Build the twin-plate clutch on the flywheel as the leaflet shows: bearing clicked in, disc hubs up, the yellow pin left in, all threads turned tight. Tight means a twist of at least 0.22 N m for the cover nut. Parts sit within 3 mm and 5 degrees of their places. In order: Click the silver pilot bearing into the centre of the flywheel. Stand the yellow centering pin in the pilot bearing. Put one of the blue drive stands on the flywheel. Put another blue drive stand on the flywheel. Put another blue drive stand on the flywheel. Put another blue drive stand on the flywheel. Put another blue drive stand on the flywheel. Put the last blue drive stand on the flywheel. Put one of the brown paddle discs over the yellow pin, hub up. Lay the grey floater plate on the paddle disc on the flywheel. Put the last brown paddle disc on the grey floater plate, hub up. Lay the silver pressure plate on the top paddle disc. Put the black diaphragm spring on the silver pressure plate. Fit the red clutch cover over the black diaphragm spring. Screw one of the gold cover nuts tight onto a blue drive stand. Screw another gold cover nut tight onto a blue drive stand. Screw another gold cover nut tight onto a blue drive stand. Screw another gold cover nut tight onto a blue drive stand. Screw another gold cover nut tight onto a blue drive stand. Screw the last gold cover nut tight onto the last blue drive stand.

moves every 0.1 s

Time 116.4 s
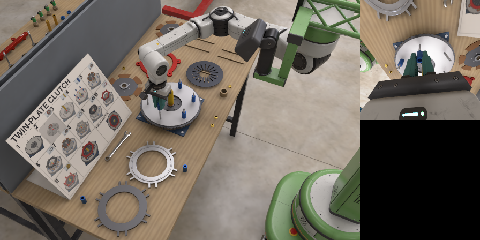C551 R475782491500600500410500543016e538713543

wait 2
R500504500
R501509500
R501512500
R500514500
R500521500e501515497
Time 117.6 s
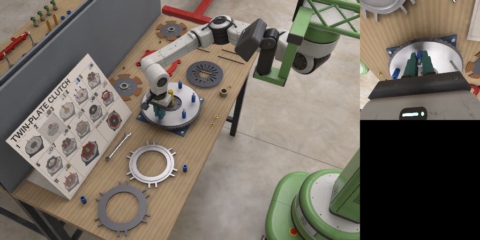C551 R475798491500600500410501543016e539722541

R500504500
hold
hold
R500500500500500500514
hold
hold
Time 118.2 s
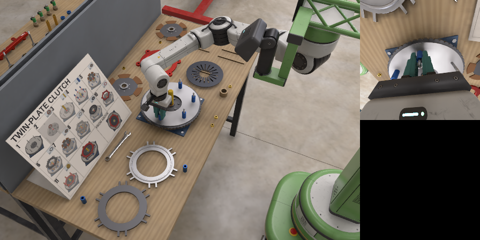C551 R475799491500600500410500543019e539723541

hold
hold
R500499500
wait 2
R500488500
R501475499500501500500
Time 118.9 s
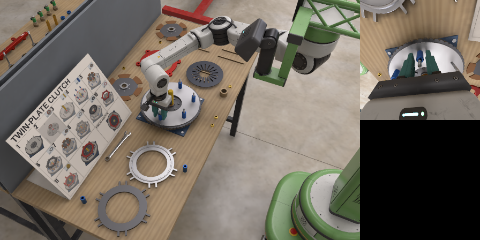C551 R475797491500600500410500543030e539722541

R502461496500503500500
R505458490500506500500
R512474475500516500500
R519497460500526500500
R522511452500531500500
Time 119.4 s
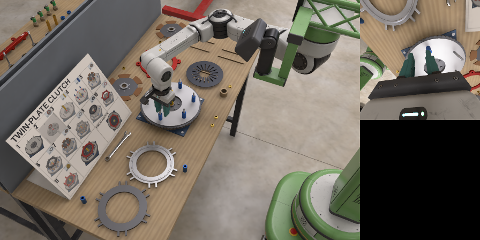C551 R480784482500600500422500562030e536715541

R522514451500532500500e488517480
R523514451500532499500e487519477
R523514451500532499500e487519475
R522514451500532500500
R522514452500532500500
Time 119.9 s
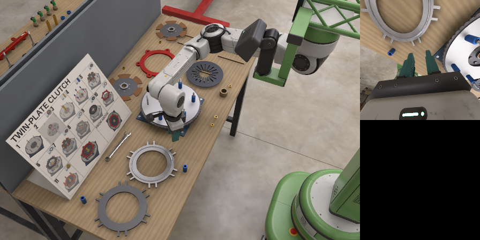C551 R491791456500600500469500595030e530724529

R522513453500531500500
R520512456500530500500
R517512463500525500500
R514512472500520500500
R508512483500514500500
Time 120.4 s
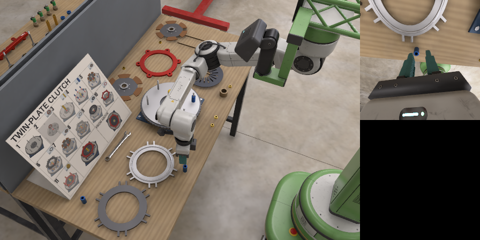C551 R501798435500600500516500599030e525733514

R504512492500508500500
R501508499
R500503500499501500500
R500500500
hold
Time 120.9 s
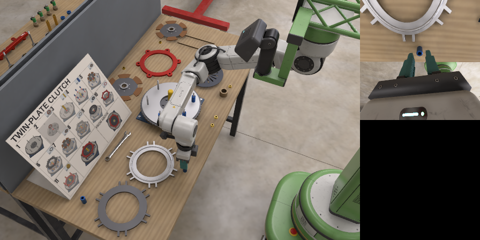C551 R502802433500600500524500597030e525735512

hold
R500506499
R500513499
R500517499
R500517500
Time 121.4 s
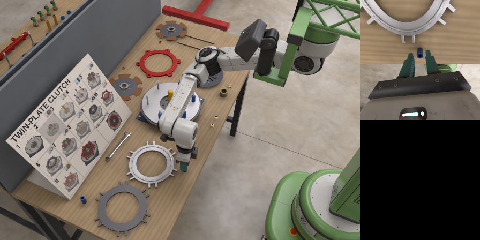C551 R502806433500600500524500597030e526737512

R500513500
R501509500
hold
R500501500
hold
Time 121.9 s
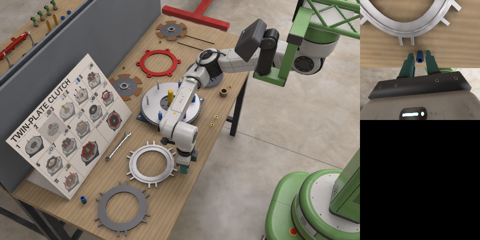C551 R502810433500600500524500597030e527739511

R500500500501500501470
hold
R500499500500500500500
R500499500
hold
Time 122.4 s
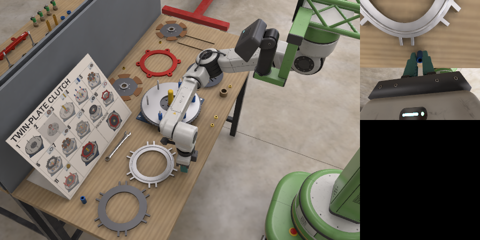C551 R502810433500600500524500597017e527739511

hold
hold
hold
R500489501
R499477503
R494465512
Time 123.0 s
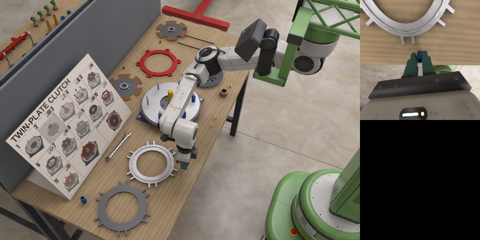C551 R501804434500600500524500597016e526737512

R489462521e500482518
R483467533e505484526
R479477541
R476483545
R476485546
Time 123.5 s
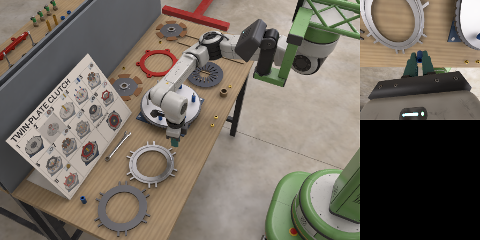C551 R491790453500600500524500597016e529728525

R476486547
R476485547
R476485546
R476485546
R476486546
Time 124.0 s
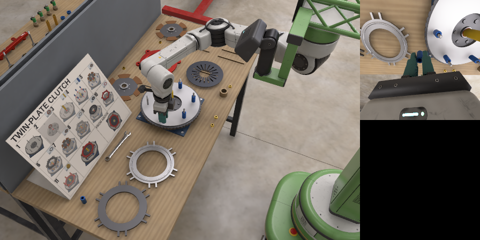C551 R478783478500600500524500597016e535722537

R476486546
R476485546
R476485547
R476486546
R477488545
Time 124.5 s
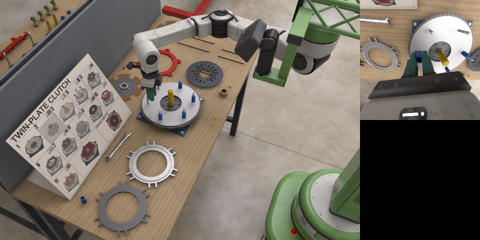C551 R466775502500600500524500597016e538715542

R480499538
R485513530
R491519517
R496517506
R499510500
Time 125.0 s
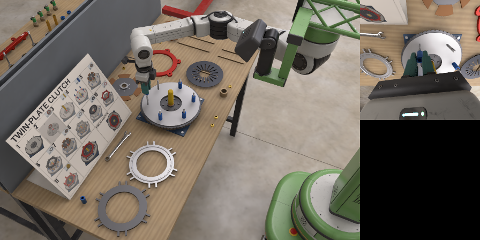C551 R460782513500600500524500597016e537716542

hold
R501500500
hold
hold
R500504500
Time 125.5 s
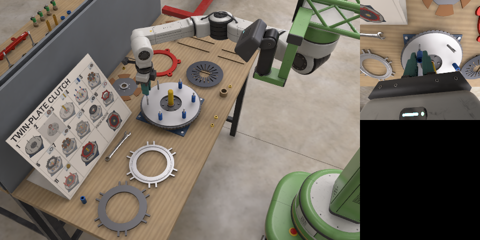C551 R460782513500600500524500597016e537717542

R501508500
R501512500
R501515500
R500522500
R500526500
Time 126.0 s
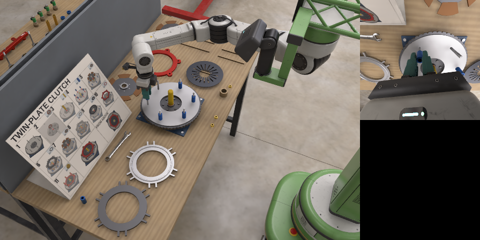C551 R460791513500600500524500597016e537720541

R500524500
R500518501
R501512500
R501508500
R500504500
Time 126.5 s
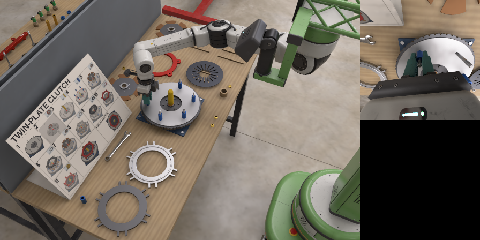C551 R460799513500600500524500597016e537725539

hold
hold
R500500500500500500514
hold
hold
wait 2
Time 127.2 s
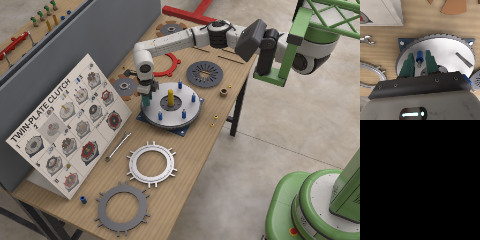C551 R460799513500600500524500597030e537725539

hold
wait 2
R501490500e502499502
R501479500
R501466500
R503458499
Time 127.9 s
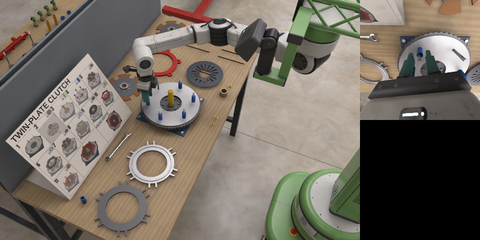C551 R460791513500600500524500597030e538722540

R513457494
R524463489
R529472487
R528482488
R519495491
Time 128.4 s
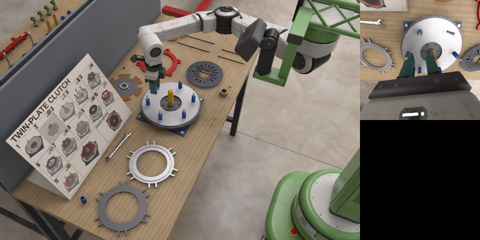C551 R471774508499600500524500597030e543715548

R510505495
R504507497
hold
R500500500
hold
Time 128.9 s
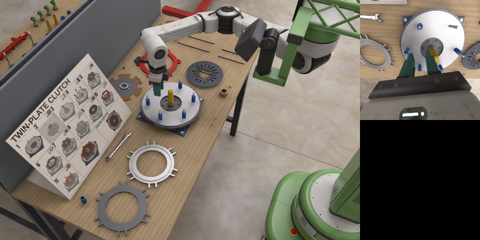C551 R474776506500600500524500597030e545716549

hold
B502502501
B507509501
B513518500
B519526499
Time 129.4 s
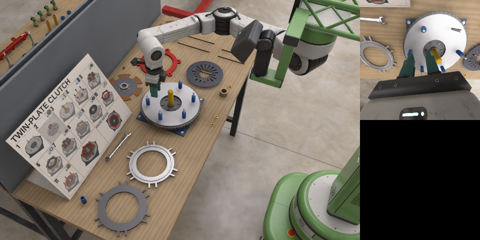C551 R469776504500600500524500597030e540716547

B524533499
B528540500
B532545500
B534547500
B534547500
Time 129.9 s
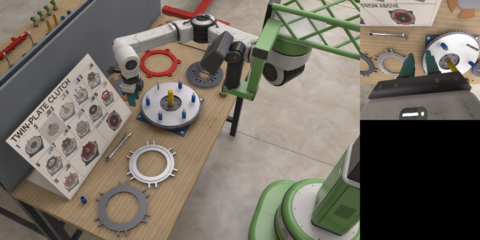C551 R446776491500600500524500597030e517716533

B533545500
B530542499
B526537499
B521529500
B515521500
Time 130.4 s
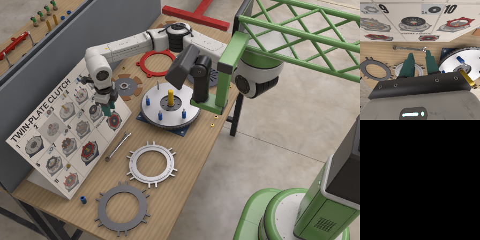C551 R424776478500600500524500597030e495716521

B509512500
hold
hold
hold
hold
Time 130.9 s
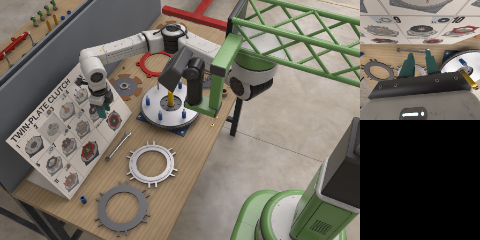C551 R421776476500600500524500597030e491716519

hold
hold
R498502490500499500500
R496506478500497500500
R493510464500496500500
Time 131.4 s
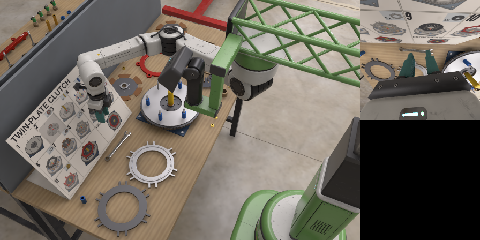C551 R419777470500600500521500598030e489716517

R492512456500495500500
R491514451500494500500
R491514450500494500500
R490514449500494500500
R490514449500493500500
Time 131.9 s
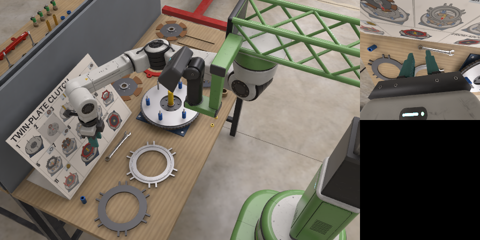C551 R414785445501600500511500599030e477719501

R490514450500493501500
R491514450500494501500
R491514449500494500500
R490514449500494500500
R490513450499494501500
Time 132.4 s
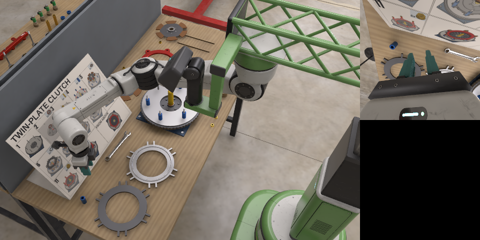C551 R409792418501600500499500600030e467722479

R491513451499494501500
R492514455500494500500
R493514461500495500500
R495514476500497501500
R497513489500498501500
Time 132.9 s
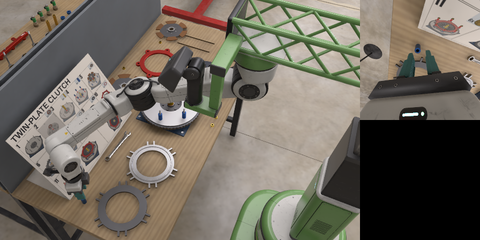C551 R405800400500600500491500600030e463725457

R499509497
hold
hold
hold
R499506499
R498513498
